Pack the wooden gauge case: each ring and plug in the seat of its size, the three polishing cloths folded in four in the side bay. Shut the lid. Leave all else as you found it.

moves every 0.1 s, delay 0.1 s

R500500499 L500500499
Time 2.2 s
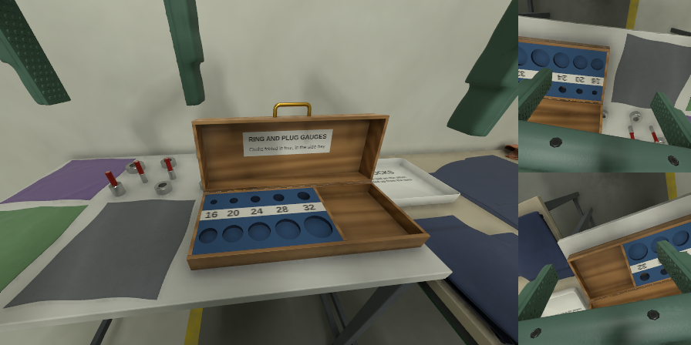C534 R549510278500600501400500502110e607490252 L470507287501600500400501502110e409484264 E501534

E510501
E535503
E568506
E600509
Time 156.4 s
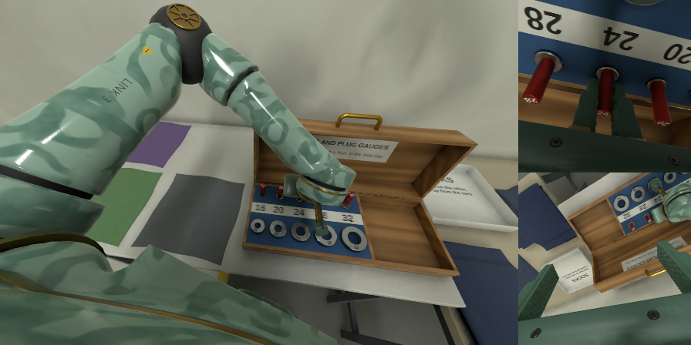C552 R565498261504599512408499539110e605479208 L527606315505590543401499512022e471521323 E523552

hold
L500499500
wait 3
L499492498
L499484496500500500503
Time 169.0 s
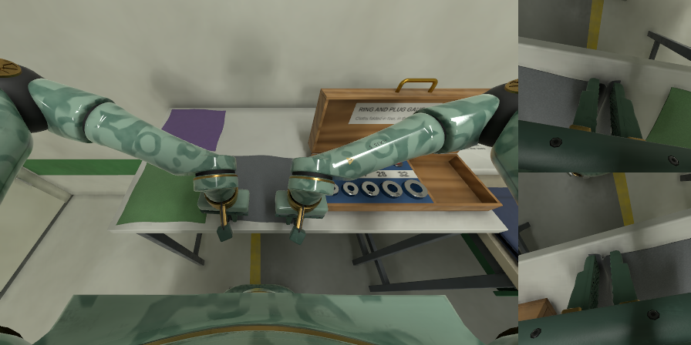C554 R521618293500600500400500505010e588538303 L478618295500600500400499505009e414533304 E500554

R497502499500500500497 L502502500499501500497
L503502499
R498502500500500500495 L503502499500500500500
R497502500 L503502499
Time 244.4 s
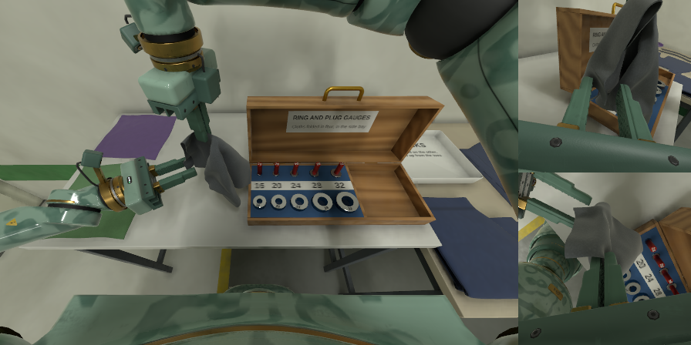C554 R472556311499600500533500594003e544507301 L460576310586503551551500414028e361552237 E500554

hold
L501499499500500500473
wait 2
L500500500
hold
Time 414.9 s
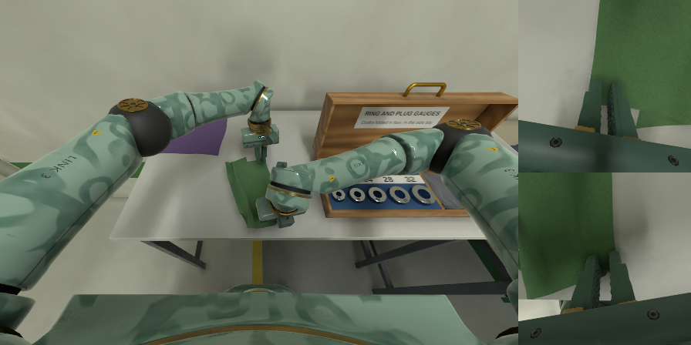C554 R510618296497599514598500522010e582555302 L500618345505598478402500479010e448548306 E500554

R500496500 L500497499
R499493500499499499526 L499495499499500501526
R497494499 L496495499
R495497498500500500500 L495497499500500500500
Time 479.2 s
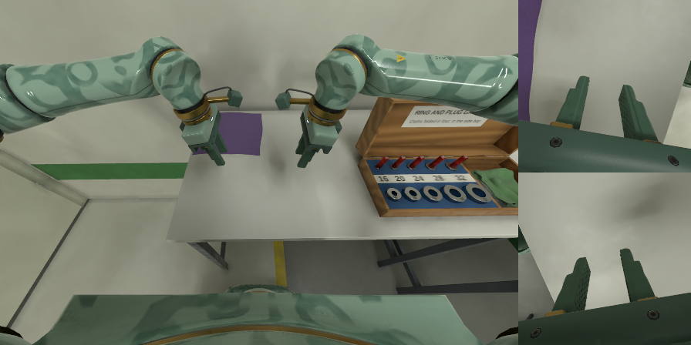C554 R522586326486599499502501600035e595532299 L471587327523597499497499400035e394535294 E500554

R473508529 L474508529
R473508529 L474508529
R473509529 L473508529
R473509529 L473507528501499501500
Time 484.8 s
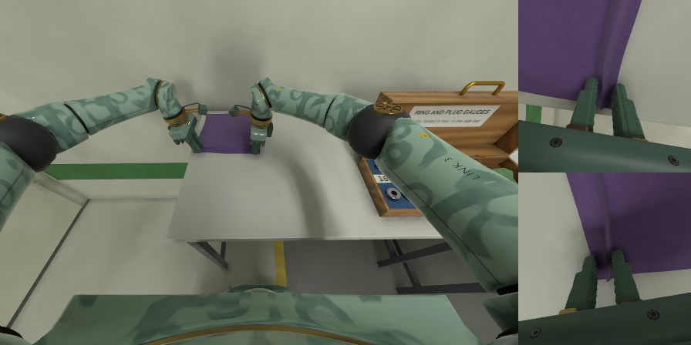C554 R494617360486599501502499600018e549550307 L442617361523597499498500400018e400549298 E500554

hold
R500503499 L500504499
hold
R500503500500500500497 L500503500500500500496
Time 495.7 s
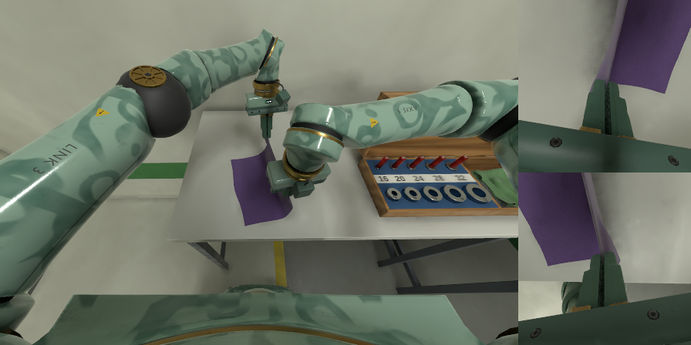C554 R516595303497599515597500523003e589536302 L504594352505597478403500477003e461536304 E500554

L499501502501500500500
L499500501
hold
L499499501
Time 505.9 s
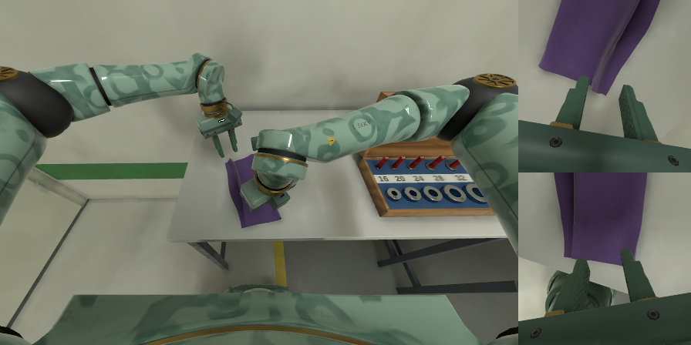C554 R502599300489598515580500559036e580538305 L474600340516596479419501441038e411536303 E500554

R512495511502484502504 L497493489497484498500
R511495512502484502500 L497495489498484497500
R510496512502484503505 L497496488498483497503
R508496512502484503500 L498497487497483497500
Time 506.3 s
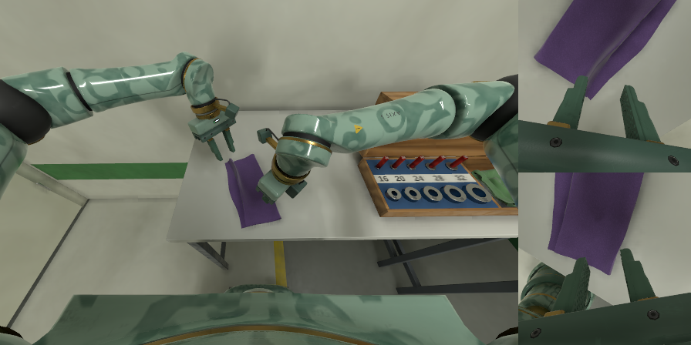C554 R508597305482597515564500577036e590536301 L473597336524595481435501424041e403538300 E500554

R506497512502483503508 L499497487498483497500
R504498512502484504500 L500497488498484496500
R502499512502484504503 L501498488498484496506
R500499512501484504500 L503499489499484496500
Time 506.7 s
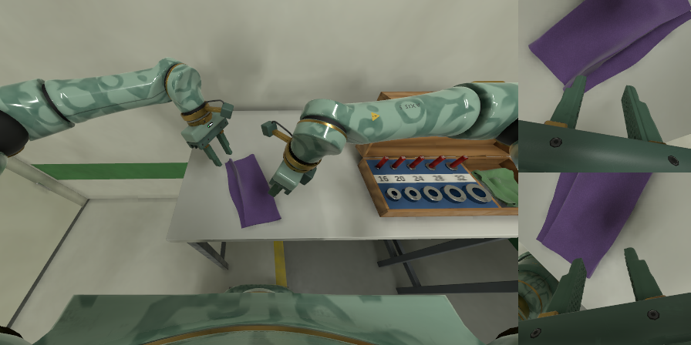C554 R510596310474596512543500590047e596536298 L472596330533593485457501410047e395541295 E500554

R499500512501483503504 L504500489499484496503
R497500511501483504500 L504500489499483496500
R496500510501484504504 L505501488499484496504
R495501510501484504500 L507501488500484495500
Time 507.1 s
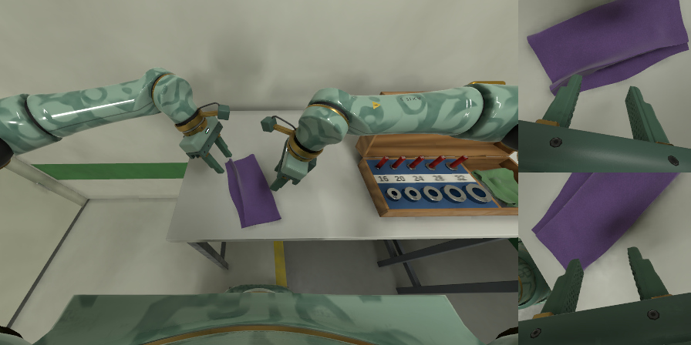C554 R509596315467594505520501598055e597537298 L474596326541591493480501402054e390545291 E500554

R494502510500484504503 L507501489500484495504
R493502510500483504500 L507501489500483495500
R493501510500483504504 L507501489499483495504
R493501509501485504500 L507501490499484495500
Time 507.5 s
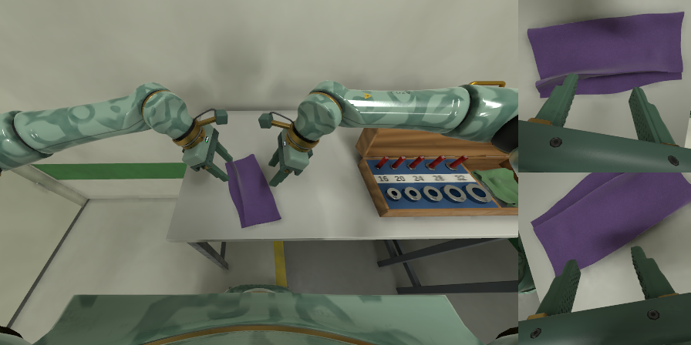C554 R507597320462592497495501600062e595539299 L477597321548588504505502400062e386549287 E500554

R494501508501486503500 L506501490500485496500
R495501507500487503500 L505501491500487497500
R496501506500489503504 L504501493500489497503
R497501505501492502500 L504501495500492497500
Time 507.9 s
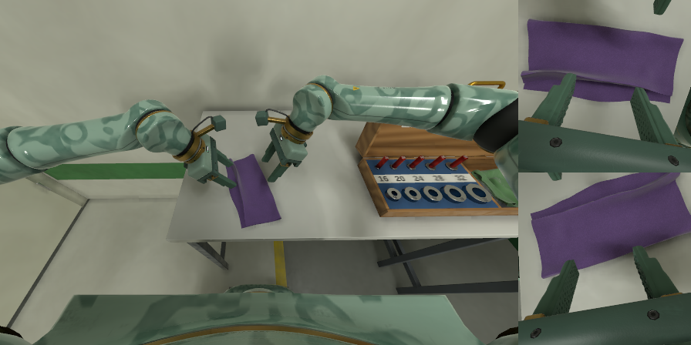C554 R504598323459591489475501597066e592541300 L479598318551585514525501403065e384552284 E500554

R498500503501494501500 L503500495500494498500
R499500501
L500499499500499500500
R500500500500500500500
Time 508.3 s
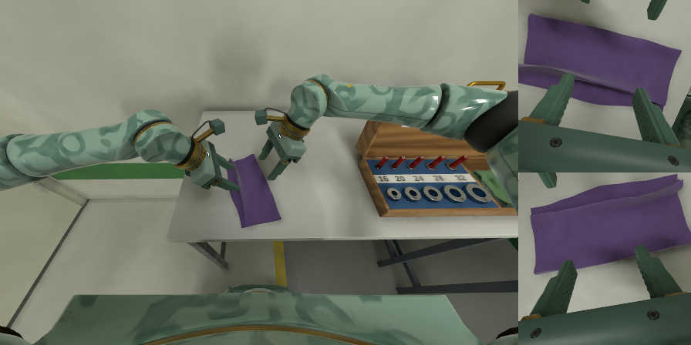C554 R503598325459590486468500595066e591541301 L480598317551584518533500405065e383553284 E500554

hold
hold
R500502499 L502502500500500500503
R500505499500500500505 L504505501500500500505
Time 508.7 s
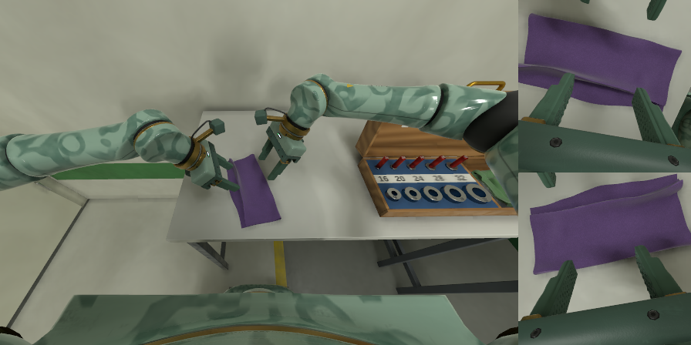C554 R503599325459590486468500595066e591541301 L480598317551584518533500406065e384553284 E500554

R500508499500501500500 L506509502500501500500
R499510499500501500503 L507511502500501500509
R499511499 L507512502500501500500
R500512499500501500504 L508512502500501500504
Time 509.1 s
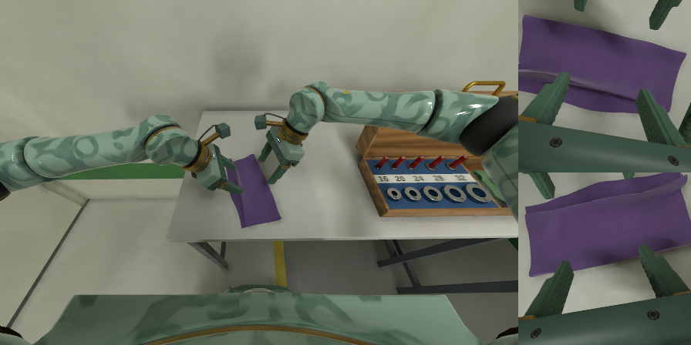C554 R503603324459590486468500595074e590543301 L483603318551584517532500405074e386555285 E500554

R500513500 L508512503501501500500
R499513500500501500500 L508513503501501500500
R498514499 L506514502
R498514498500501500500 L503513501500501499500
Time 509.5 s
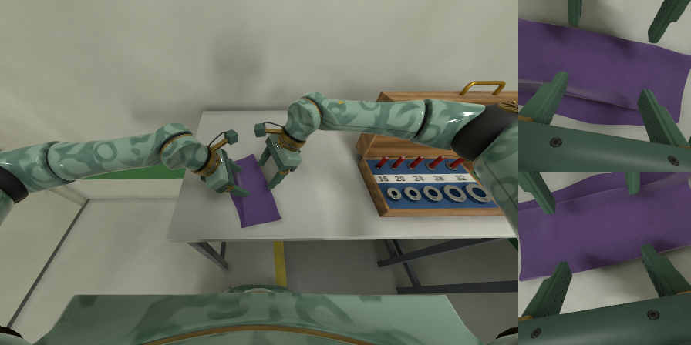C554 R503609324459590487470500595078e589547301 L486609319552584517530500405078e389559287 E500554

R498515498 L501513499
R497514498500500500503 L498513498500500500500
R496511498 L496511498
R495508498 L494509498
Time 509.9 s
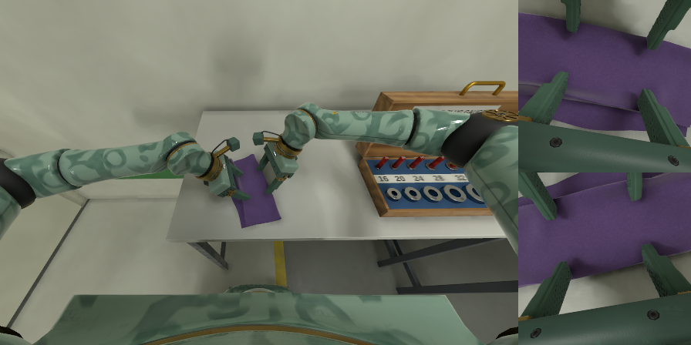C554 R501615324459590486470500595081e588550301 L486614319552584516530500404078e389562286 E500554

R495505498 L495505498
R496503498500500500497 L496503498
hold
hold
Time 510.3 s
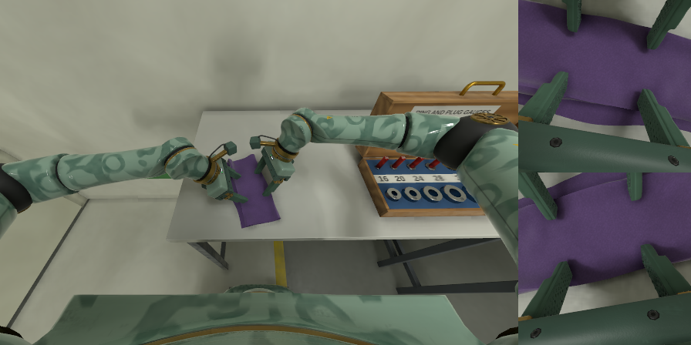C554 R500616323458590487470500595078e586551301 L484616319552584516530500404078e388562284 E500554

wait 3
R500501499500500500503 L500500499
L500501499
R500501500 L500502500
R500501500500501500497 L500503500
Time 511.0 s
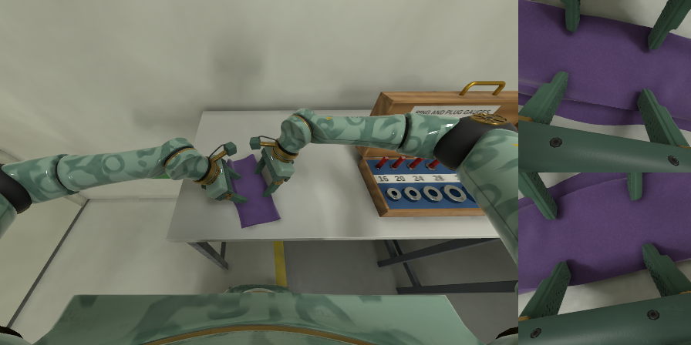C554 R500617323458590487470500595081e587552301 L484616318552584516530500404078e388562284 E500554

L500502500500500500496
R500502500500500500496
R500502500500499500496
hold
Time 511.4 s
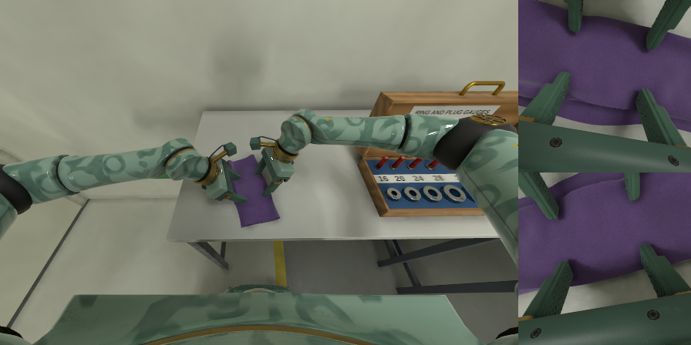C554 R500617324458590487470500595074e587552301 L484617319552584516530500404074e388563284 E500554

R500502499 L500503499
hold
R500502499499500500496 L500502500500500500496
L500502500
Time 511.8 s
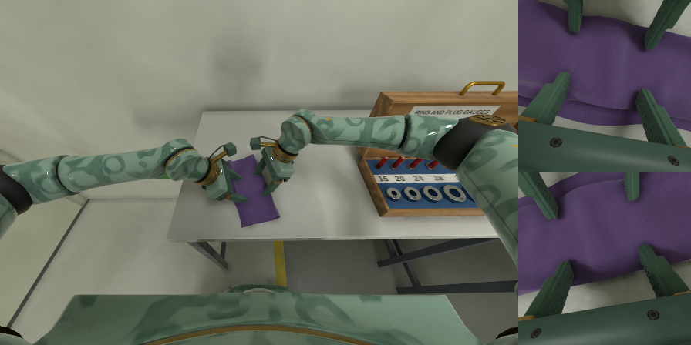C554 R500617324458590487470500595070e587552301 L484617319552583517530500404074e388563284 E500554

R500503499500500500497 L500502500499500501497
hold
R500502499499500499496 L500502500500500500496
L500502499500500500500
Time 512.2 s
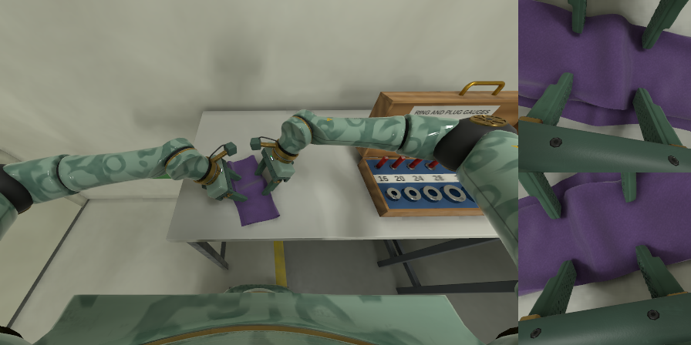C554 R500617324458590487470499595064e587552301 L484617319552584516530500404064e388563284 E500554

R500502500500500500497 L500502499500500500497
R501503499500500500500
R501502499499500500496 L500503500500500501496
hold
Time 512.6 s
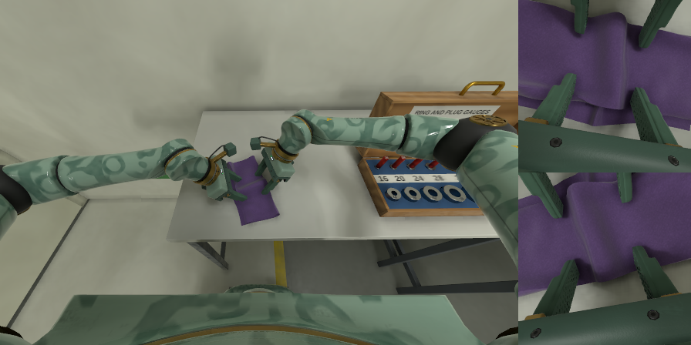C554 R500617324458590487470500595057e587552301 L484617319553583517530500404058e388563284 E500554

R500503500 L500502500499500500497
hold
R500502500500500499496 L500502500500500500496
hold
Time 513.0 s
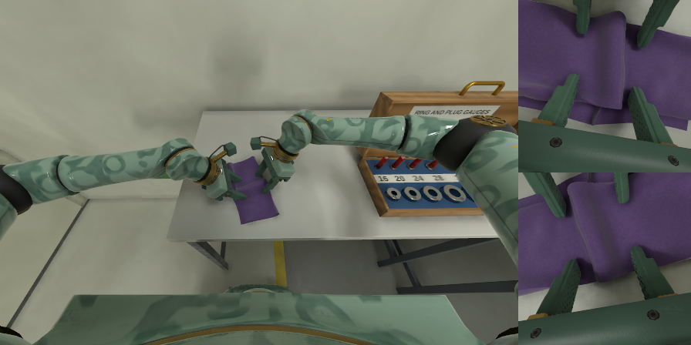C554 R500617324458590487470500595053e587552301 L484617319553583516529500404052e388563284 E500554

R500502499500500499497
L500503500
R500503499499500500496 L500503500500500501496
L500502500
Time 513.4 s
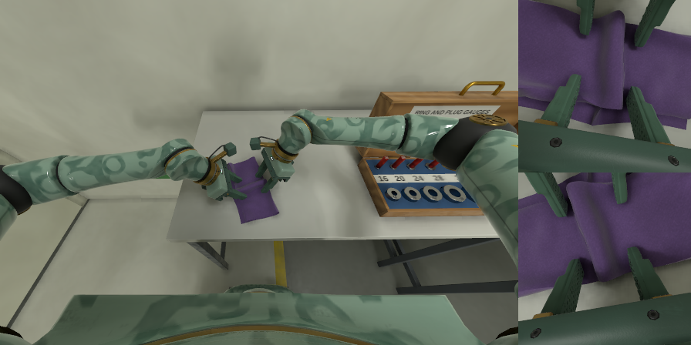C554 R500617324458590487470500595047e587552301 L484617319553583517529500404048e388563284 E500554

R500502499500500500497 L500502500499500501497
hold
L499502500500500500500
hold
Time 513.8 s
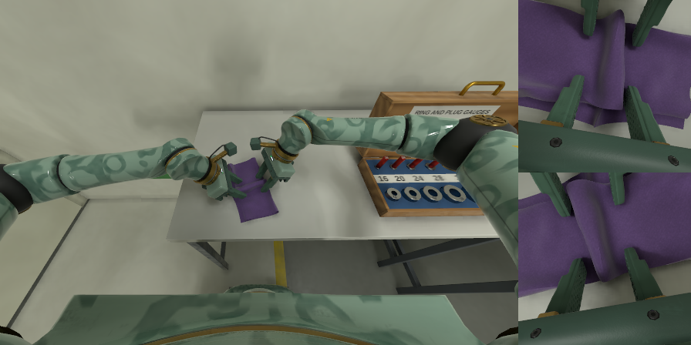C554 R500617324458590487470499595044e587552301 L484617319552584516529500404045e388563284 E500554

R500503500499500500496 L500503500500500500496
hold
R500502500 L500502500500500501497
hold
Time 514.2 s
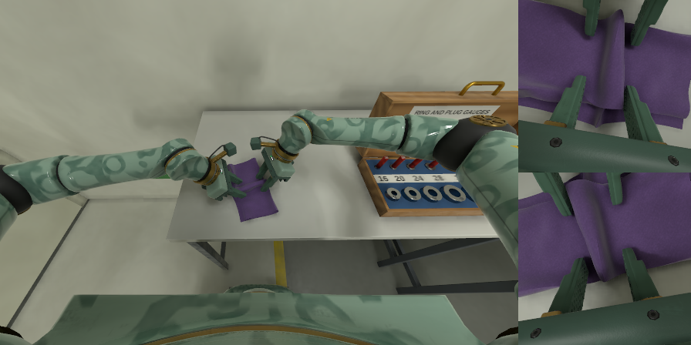C554 R500617324458590487470500595040e587552301 L484617319553583516529500404039e388563284 E500554

R500503499500500499496 L500502500499500500496
hold
R500502499500500499497 L500503500500499500497
hold
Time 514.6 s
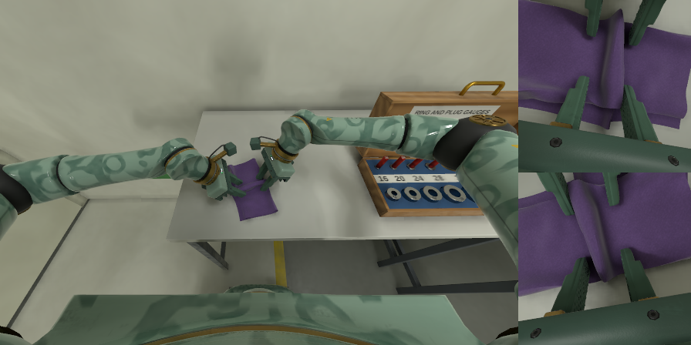C554 R500617324458590487470500595034e587552301 L484617319553584516529500404033e388563284 E500554

R500502500499500500496 L500502499500500501496
hold
R500503500500500500497
hold
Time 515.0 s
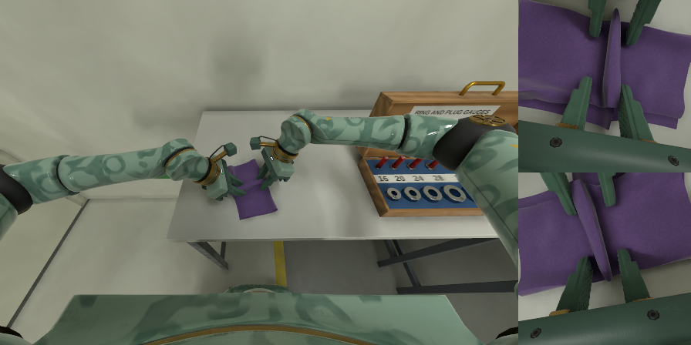C554 R500617324458590487470500595027e586552301 L484617319552584517530501404029e388563284 E500554

R501502499500500500496 L500503500500500500496
hold
L499502500499500500497
hold
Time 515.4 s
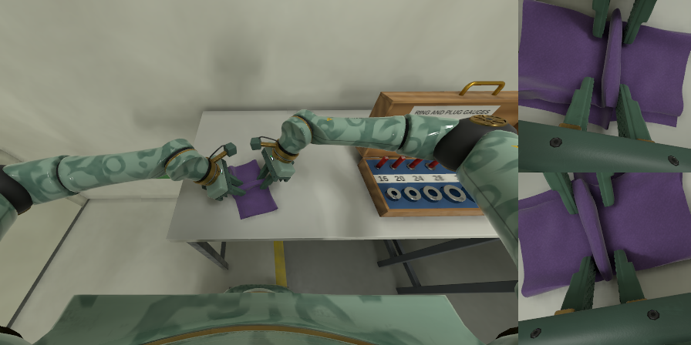C554 R500617324458590487470500595023e587552301 L484617319553583517529500404023e388563284 E500554

R500503499
hold
R500502499500500499496 L500503500500500501496
hold
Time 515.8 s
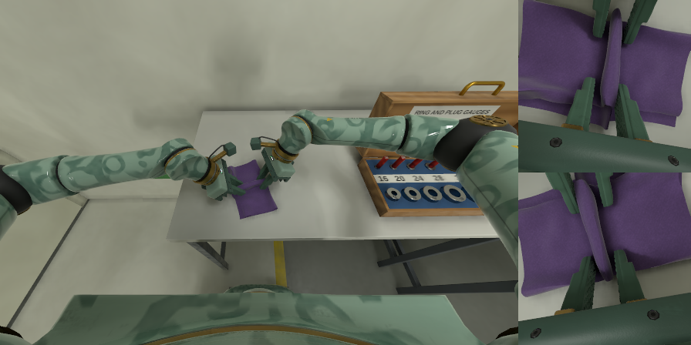C554 R500617324458590487470500595022e587552301 L484617319553583516529500404020e388563284 E500554

R500503500500500500497 L500502499500500501497
hold
R500502500 L500503500
hold
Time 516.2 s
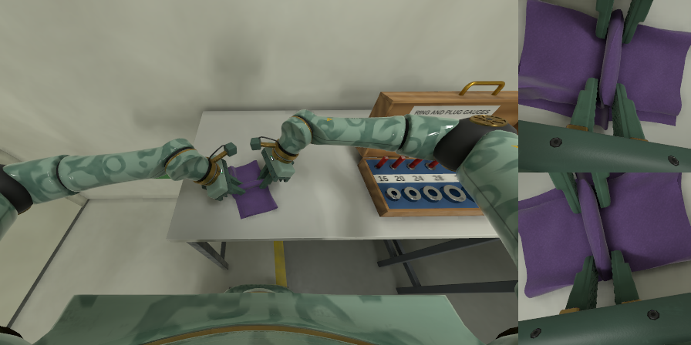C554 R500617324458590487470500595017e587552301 L484617319552584517529501404018e388563284 E500554

R500502500500500499496 L500502500499500500496
hold
R500503500500500500497 L499503500500500500497
hold
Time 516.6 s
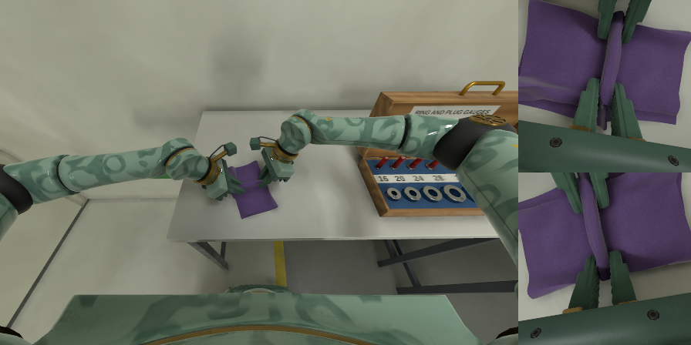C554 R500617324458590487470500595011e587552301 L484617319553583516529500404013e388563284 E500554

L500502499
R500502500
R500502500499500499497 L500503500499500501497
hold
